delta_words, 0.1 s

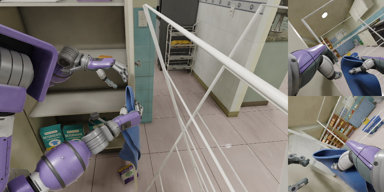R -40 405 589, 8 -8 99, 100 -2 -9, 3, tips 16 33 125, 21 50 126, 3 52 126, -12 48 122. L -96 330 622, 59 81 -5, -80 59 6, 37, tips 15 -21 124, 21 -73 125, 4 -72 125, -12 -73 122. Camera 1342, 0 54 84, 100 -1 0

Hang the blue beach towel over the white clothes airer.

R right 3 up 34 near 3 ccw 2 tipright 6 close 3t504539481i497478489m501488494r500500500 L left 17 up 2 away 19 ccw 2 tipright 1 close 1t500500499m500501500r500500500
